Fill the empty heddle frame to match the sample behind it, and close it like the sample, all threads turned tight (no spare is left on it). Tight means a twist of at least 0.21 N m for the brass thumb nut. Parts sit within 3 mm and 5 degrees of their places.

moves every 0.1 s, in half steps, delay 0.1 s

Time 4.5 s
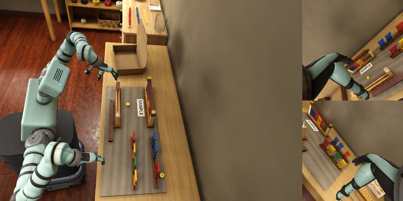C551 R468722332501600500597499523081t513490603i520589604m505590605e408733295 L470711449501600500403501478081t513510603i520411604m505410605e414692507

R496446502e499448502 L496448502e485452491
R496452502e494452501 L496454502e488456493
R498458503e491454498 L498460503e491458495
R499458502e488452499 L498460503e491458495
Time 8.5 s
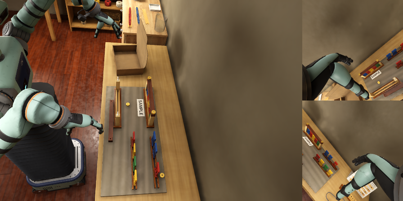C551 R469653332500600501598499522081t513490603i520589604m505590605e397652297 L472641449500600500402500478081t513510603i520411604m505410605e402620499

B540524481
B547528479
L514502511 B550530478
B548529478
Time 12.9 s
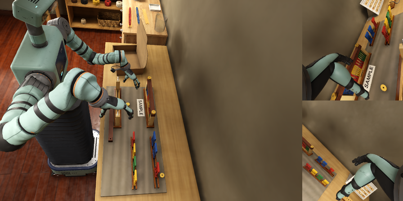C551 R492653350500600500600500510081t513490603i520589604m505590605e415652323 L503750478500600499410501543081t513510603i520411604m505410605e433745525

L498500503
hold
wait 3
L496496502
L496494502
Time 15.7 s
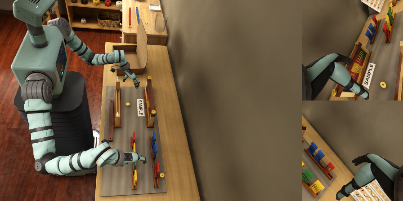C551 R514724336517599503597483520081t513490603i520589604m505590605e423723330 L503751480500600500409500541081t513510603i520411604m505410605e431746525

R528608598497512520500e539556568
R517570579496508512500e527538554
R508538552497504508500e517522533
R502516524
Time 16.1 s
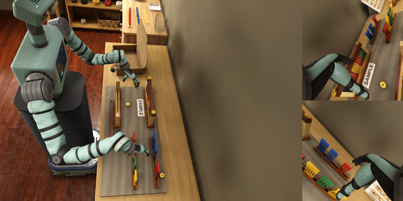C551 R521750358501600500599499511081t513490603i520589604m505590605e431735345 L503751480500600500409500541081t513510603i520411604m505410605e431746525

hold
R497496500
hold
hold
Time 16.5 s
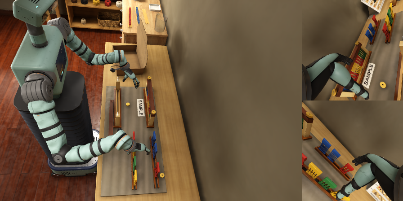C551 R521751360500600500599500511081t513490603i520589604m505590605e432737346 L503751480500600500409500541081t513510603i520411604m505410605e431746525

hold
hold
R496494502
R495492504
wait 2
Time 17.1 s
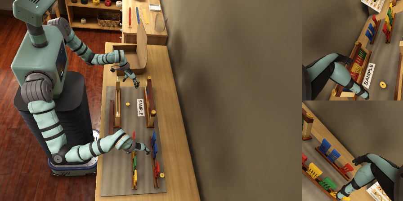C551 R521751360500600500599500511081t513490603i520589604m505590605e432737346 L503751480500600500409500541081t513510603i520411604m505410605e431746525

Rt500502501i500495501m500498500 Lt500498501i500505501m500502500
Rt500507501i500490501m500492500 Lt500493501i500510501m500508500
Rt500512501i500486501m500488500 Lt500488501i500514501m500512500
Rt500512501i500488500m500488500 Lt500488501i500512500m500512500
Ri500489500m500488500 Li500511500m500512500
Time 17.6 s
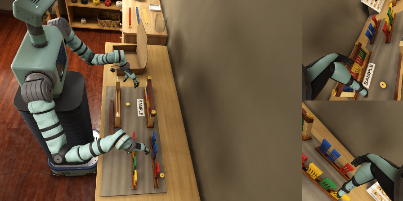C551 R521751360500600500599500511073t513495604i520579606m505582605e432737346 L503751480500600500409500541073t513505604i520421606m505418605e431746525

Rt500505499i500489500m500488500 Lt500495499i500510500m500512500
Rt500503498i500489500m500488500 Lt500497498i500504500m500510500
Rt500507499i500495500m500488500 Lt500493499i500504500m500505500
Rt500510500i500495500m500495500 Lt500498500i500501500m500501500
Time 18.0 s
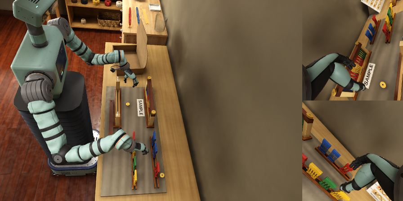C551 R521751360500600500599500511048t513505605i520565606m505567605e432737346 L503751480500600500409500541050t513495605i520433606m505432605e431746525

Rt500511500m500496500 Lt500494500i500506499m500505499
Rt500502500i500496500 Lt500499500i500501500m500501500
Rt501511498i499492498m500492498 Lt500496500
Rt500503500i500499500m500499500 Lt500494500i500501500m500502500
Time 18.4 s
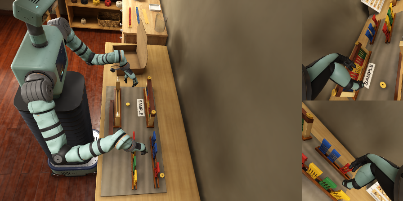C551 R521751360500600500599500511032t513515605i520560606m505560605e432737346 L503751480500600500409500541040t513490605i520437605m505436605e431746525

Rt500507499i500498499m500497499 Lt501484498i499507499m500507498
Rt499500501i501504501m500503501 Lt500499500i500499500m500499500
hold
R499500502 L496500502m500496501
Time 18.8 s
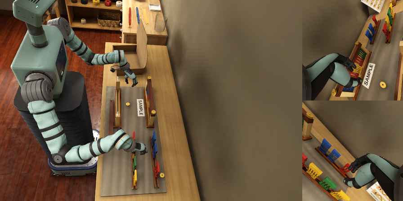C551 R521751360500600500599500511024t513521604i520557605m505557605e432737346 L503751480500600500409500541028t513480604i519440605m505440604e431746525

R499520502 L496522502
R496544502 L497550500t500501500
R496564502498502499500 L496572502
R495576504 L496586502
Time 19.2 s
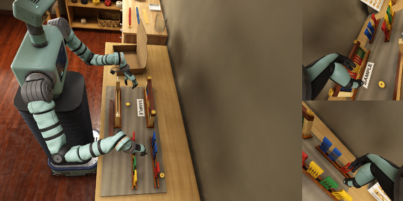C551 R521756360500600500599500511027t512520605i520559606m505559605e430738347 L503757479500600500409500541038t513486605i520435605m505436605e428748526

R495570504 L498592503
R496560502 L496594502
R499552502 L494594501
R497546500 L497590500
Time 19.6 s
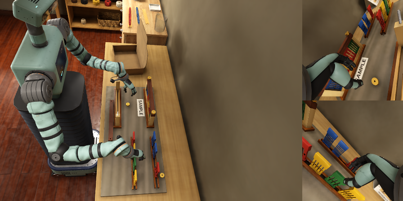C551 R520772360500600500600500510027t512520605i520559606m505559605e426743351 L502777479500600500409500541038t513486605i520435605m505436605e421751528

R497536500 L497580500
R498526503 L496568502
R498514503 L496556502
L497548500
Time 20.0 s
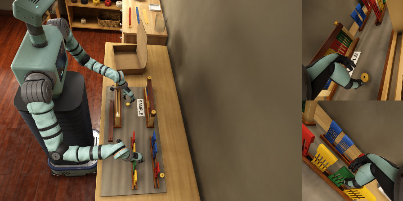C551 R520781360500600500600500510027t512520605i520559606m505559605e425745353 L502796479500600500409500541038t513486605i520435605m505436605e418752527

L499540502
L499530502
L499516502
hold
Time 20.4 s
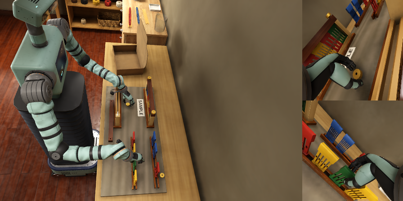C551 R520782360500600500600500510027t512520605i520559606m505559605e425745353 L502806479500600500409500541038t513486605i520435605m505436605e418752526

hold
Rt500504500i500496500m500497500 Lt500497500i500502500m500502500
Rt500507500i500494500m500495500 L497498500t500492500i500508500m500508500
Ri500493500m500495500 Lt500490500i500510500m500509500
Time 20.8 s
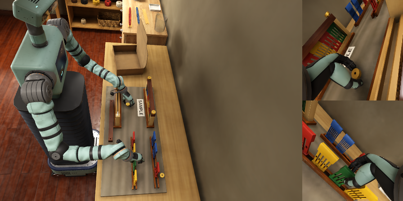C551 R520782360500600500600500510024t513521605i520557606m505558605e425745353 L502807479500600500409500541036t513485605i520437605m505437605e418752526

Rt500506500i500493500m500495500 Lt500495499i500503499m500502499
Rt500506500i500493500m500495500 Lt500499500i500502500m500501500
Rt500506500i500493500m500494500 Lt500496499i500503499m500502499
Rt500506500i500493500m500494500 Lt501490498i499507499m500506499
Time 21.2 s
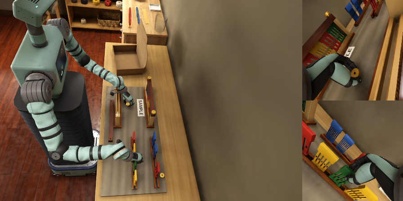C551 R520782360500600500600500510009t513529605i521549606m505551606e425745353 L502807479500600500409500541025t513479604i520442605m505442605e418752526

Rt500501499i499498499m500494500 Lt501484496i499509498m500508498
R499498502t500506498i499495498m500498499 Lt501484495
Rt501513496i498492497m500497498 Lt501484495i499508498m500508497
Rt502521493i498492497m500495497
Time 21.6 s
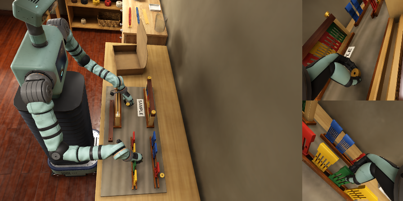C551 R520782360500600500600500510006t512527605i520545606m505547606e425745353 L502807479500600500409500541020t513477604i520444605m506444605e418752526

Rt503523492i498492497m500495497
R497494500i498492496 L499494502
R497474500t502521492i498492496e502500501 L499472502
R496450502i498492496 L499442502
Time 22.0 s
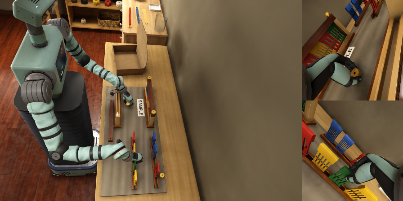C551 R520781360500600500600500510005t512528606i520545606m506546605e425745353 L502806479500600500409500541020t513477604i520445605m506444605e418752526

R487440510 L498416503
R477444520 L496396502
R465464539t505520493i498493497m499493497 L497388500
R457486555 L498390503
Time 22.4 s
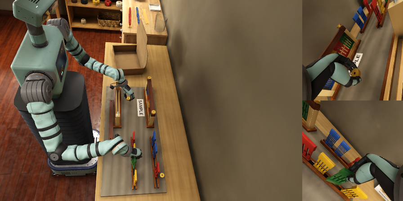C551 R517770363500600499600500510004t509529605i520544606m506548605e424744352 L502787479500600500409500541020t513477604i520445605m506444605e418752527

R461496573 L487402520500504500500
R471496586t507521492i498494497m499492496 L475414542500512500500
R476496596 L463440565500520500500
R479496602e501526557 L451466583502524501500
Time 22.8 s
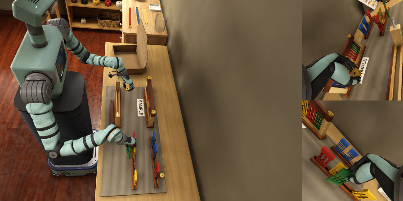C551 R509770380500600500600500510000t511532604i520542606m506547605e419748357 L498767485501600500412501547020t513477604i520445605m506444605e420750531

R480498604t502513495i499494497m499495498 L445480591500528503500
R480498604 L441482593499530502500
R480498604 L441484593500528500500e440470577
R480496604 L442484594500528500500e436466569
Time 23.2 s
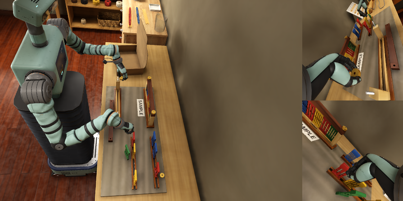C551 R505770400500600499600500510000t511538603i520539604m505544603e419753370 L487763502501600500422500562020t513477604i520445605m506444605e410745550

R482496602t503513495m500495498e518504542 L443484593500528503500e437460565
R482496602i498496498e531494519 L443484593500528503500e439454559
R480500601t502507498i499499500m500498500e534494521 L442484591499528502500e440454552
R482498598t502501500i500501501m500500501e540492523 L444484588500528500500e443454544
